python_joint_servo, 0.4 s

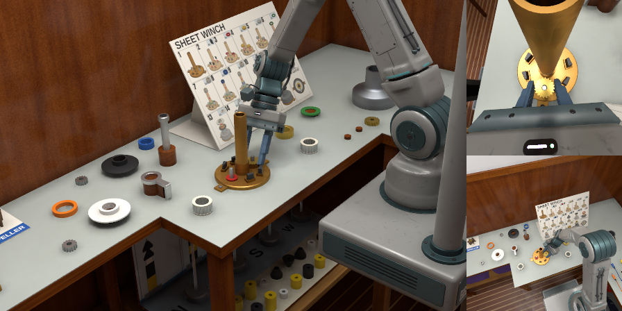R joints 3 27 3 125 42 44 42, 443 104 32, -10 49 -87, 98 21 1, 38. Torso joints 492. Base. Camera -462 1132 806, 60 -64 -49, -74 -67 -4
arm.servo_j([0.053, 0.466, 0.049, 2.177, 0.741, 0.767, 0.733])
arm.gripper.move(0.038)
torso.move(0.492)
base.move(0.000, 0.000, 0.000)

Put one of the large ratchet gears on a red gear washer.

arm.servo_j([0.054, 0.468, 0.049, 2.178, 0.742, 0.765, 0.730])
arm.gripper.move(0.053)
